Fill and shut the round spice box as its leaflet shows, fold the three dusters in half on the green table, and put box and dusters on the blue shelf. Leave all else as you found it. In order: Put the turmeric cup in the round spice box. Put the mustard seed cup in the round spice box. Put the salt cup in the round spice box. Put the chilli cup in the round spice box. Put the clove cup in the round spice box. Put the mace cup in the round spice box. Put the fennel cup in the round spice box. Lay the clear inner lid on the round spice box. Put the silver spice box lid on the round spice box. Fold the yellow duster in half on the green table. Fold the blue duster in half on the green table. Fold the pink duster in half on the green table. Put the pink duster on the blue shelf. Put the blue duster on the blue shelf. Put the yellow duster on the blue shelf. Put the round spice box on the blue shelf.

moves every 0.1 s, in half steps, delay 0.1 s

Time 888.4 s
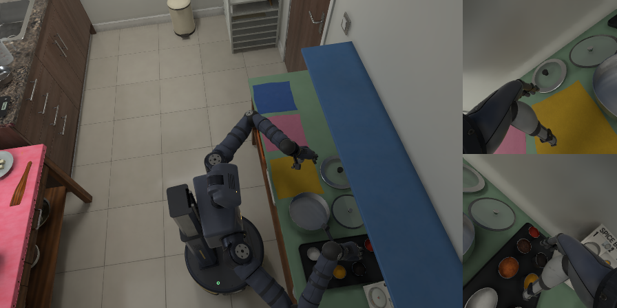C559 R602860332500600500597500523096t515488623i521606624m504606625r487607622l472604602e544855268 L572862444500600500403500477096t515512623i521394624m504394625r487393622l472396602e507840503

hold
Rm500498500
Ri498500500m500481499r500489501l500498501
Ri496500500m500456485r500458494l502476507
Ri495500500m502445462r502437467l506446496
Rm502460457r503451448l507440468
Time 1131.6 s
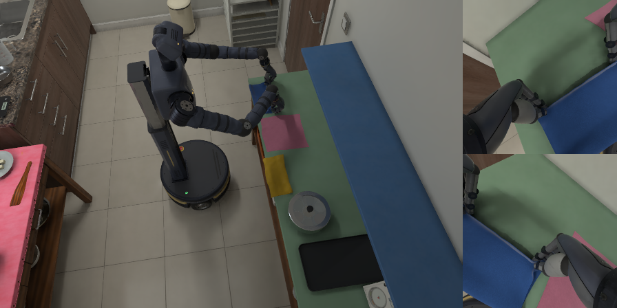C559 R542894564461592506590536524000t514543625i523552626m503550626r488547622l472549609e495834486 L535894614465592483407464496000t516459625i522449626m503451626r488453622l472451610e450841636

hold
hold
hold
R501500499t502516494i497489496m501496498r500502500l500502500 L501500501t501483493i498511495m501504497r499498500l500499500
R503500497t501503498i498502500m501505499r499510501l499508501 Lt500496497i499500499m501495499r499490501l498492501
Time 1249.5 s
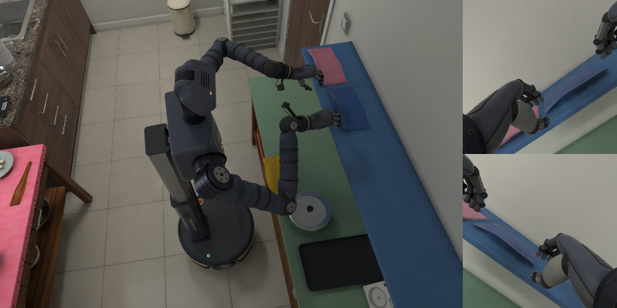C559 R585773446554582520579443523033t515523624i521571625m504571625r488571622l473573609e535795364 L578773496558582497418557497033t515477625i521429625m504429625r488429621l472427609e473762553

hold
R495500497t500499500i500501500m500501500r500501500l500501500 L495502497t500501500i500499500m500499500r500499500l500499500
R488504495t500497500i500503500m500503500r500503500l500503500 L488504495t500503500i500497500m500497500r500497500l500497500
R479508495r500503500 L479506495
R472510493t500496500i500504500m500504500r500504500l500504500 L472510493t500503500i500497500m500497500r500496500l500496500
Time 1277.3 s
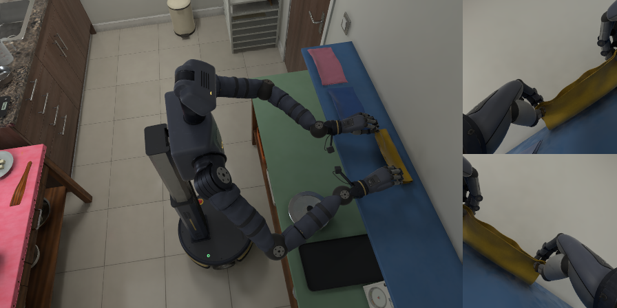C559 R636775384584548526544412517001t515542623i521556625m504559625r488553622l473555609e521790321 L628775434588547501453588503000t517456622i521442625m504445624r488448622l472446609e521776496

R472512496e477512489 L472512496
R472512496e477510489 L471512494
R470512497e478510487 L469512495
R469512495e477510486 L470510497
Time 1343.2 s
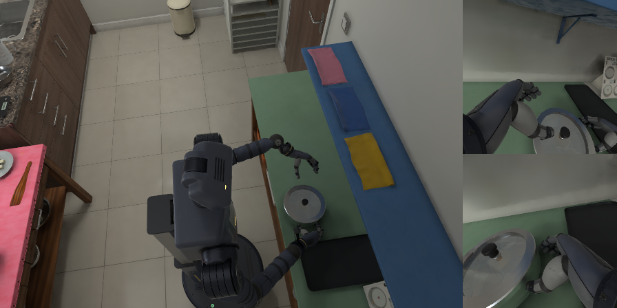C559 R573890372500564577600500499075t515502624i521592625m504592625r487593621l472594608e498824285 L569849425524567430404506472075t516499625i521408625m504408625r487408622l473407608e459822426

L471520521493492507500e484502485
L478512514496494504500e489502491
Rt503502500 L487508509497498503500e493502493
hold
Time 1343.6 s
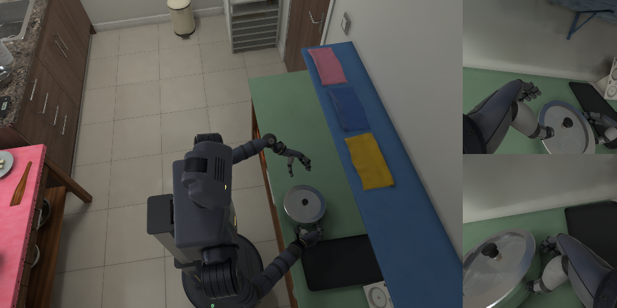C559 R573890372500564577600500499075t515502624i521592625m504592625r487593621l472594608e498824285 L563853429526564428406501467075t516499625i521408625m504408625r487408622l473407608e456823423

hold
hold
L500500500
hold
R499500501 L500506500
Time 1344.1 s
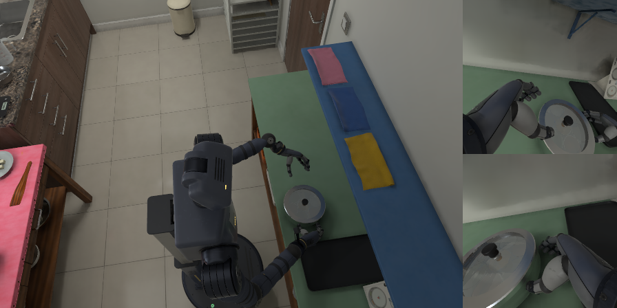C559 R573890372500564577600500499075t515502624i521592625m504592625r487593621l472594608e498824285 L563853429525564428405500467075t516499625i521408625m504408625r487408622l473407608e456823423

L500512500
R497502500 L500518500
R496502498499502499500 L499526501
R496504498 L497534500
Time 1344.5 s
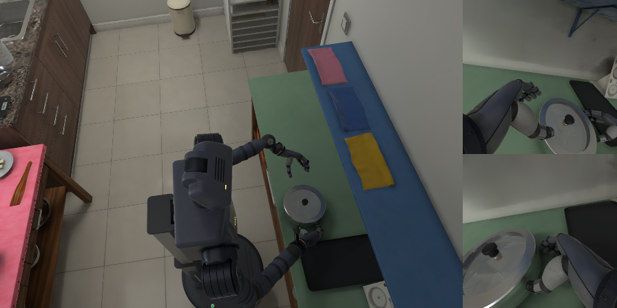C559 R573890371501564577600500499074t516503624i521592625m504592625r487593621l472594608e497825285 L563857430525564428405500467075t516499625i521408625m504408625r487408622l473407608e457823423

R494504500 L499540499
R496502501t501500500 L499542499
R497502503 L499544499
Rt500499500 L499544499
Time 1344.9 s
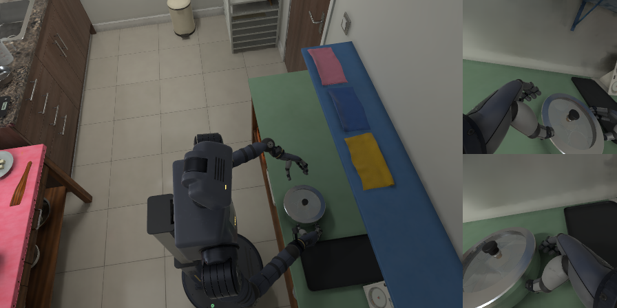C559 R572891372501565576600500499074t517503624i521592625m504592625r487593621l472594608e496825286 L563866429525564427405500468075t516499625i521408625m504408625r487408622l473407608e458824421

Rt500499500 L499544499501498501500
R499500501t499499501 L497544500
L499544499
Rt499499500 L500544497
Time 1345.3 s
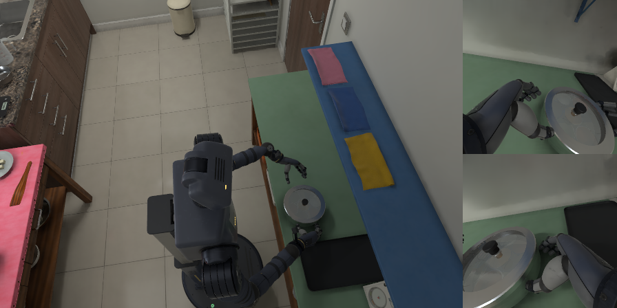C559 R572891372501565576600500499075t516502625i521592625m504592625r487593621l472594608e495825286 L562876429525564428406500467075t516499625i521408625m504408625r487408622l473407608e461824420

L500544494500500500500
L500542492
L501542489e512498508
L502538490e511498509
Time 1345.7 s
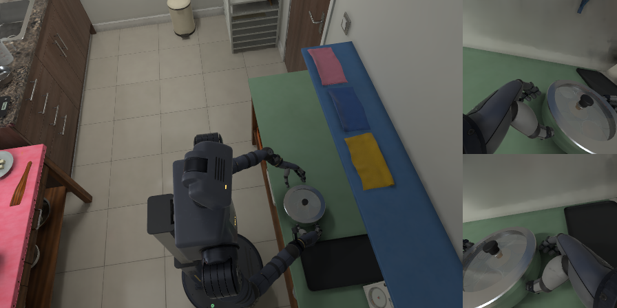C559 R572891372501565576600500499076t515501625i521592625m504592625r487593621l472594608e495825286 L563885427525564428406500467075t516499625i521408625m504408625r487408622l473407608e464824420

L500532492e513500502
L501522489
L502516490
L502508493
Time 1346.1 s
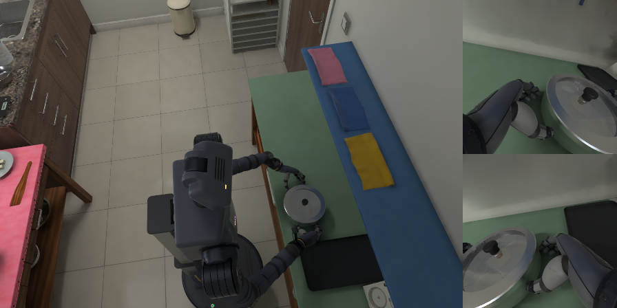C559 R572891372501565576600500499076t515501625i521592625m504592625r487593621l472594608e495825286 L563891425525564428406500467075t516499625i521408625m504408625r487408622l473407608e467824419

hold
hold
hold
R498500504 L500500497
R498500510 L500500492
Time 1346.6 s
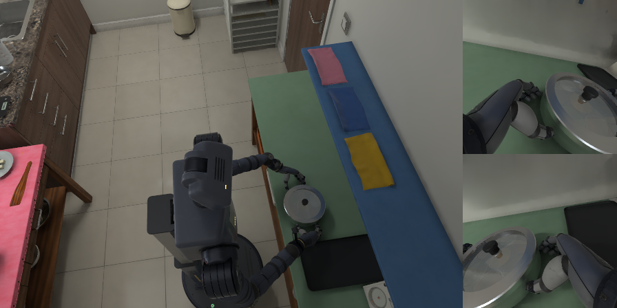C559 R572891372501565576600500499076t515501625i521592625m504592625r487593621l472594608e495825287 L563891425525564428406500467075t516499625i521408625m504408625r487408622l473407608e467825419

R498500513 L502500487
R498500515 L504500486
R496500520t502501500 L502500485
R496500522t504501500 L504502483
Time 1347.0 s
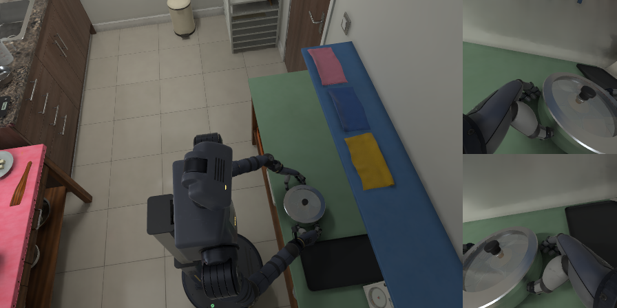C559 R572891373501565576600500499077t512501624i520593625m504592625r487593621l472594608e495825288 L563891423525565428406500467076t513499624i520408625m504408625r487408622l473407608e466825418

R496502525i502499501 L504502480t503499500
R494502527t507502501 L504502478t504498500
R494500529t509502501i503497501 L506504476t505498500i502502500
R494502532t510502502i503495501 L507504475t507498501i503503501
